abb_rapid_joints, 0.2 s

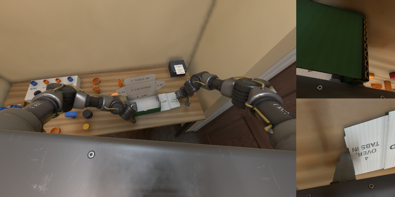R joints 56 18 -99 54 -44 -13 105, 563 -196 17, 15 12 -98, -28 96 7, 0. L joints 47 22 -108 86 -21 -68 139, 477 167 27, 56 15 -81, -28 96 -2, 9. Torso joints 916. Base. Head 4 62. Camera 112 3 832, 47 3 -88, 7 -100 0
T_ROB_R: MoveAbsJ [56.3,18.4,-99.3,53.8,-43.6,-12.8,104.8], vmax, fine, tool0;
T_ROB_R: g_MoveTo 0.0;
T_ROB_L: MoveAbsJ [47.0,22.0,-107.8,85.6,-20.8,-68.1,139.0], vmax, fine, tool0;
T_ROB_L: g_MoveTo 8.9;
Set_torso [915.6];
Set_base [0.0,0.0,0.0];
Set_head [4.1,62.1];

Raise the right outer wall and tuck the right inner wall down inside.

T_ROB_R: MoveAbsJ [56.3,17.6,-99.0,51.5,-43.5,-10.1,103.4], vmax, fine, tool0;
T_ROB_R: g_MoveTo 0.3;
T_ROB_L: MoveAbsJ [48.7,21.0,-115.0,84.6,-13.2,-67.5,139.5], vmax, fine, tool0;
T_ROB_L: g_MoveTo 0.0;
Set_torso [914.7];
Set_head [4.0,62.1];
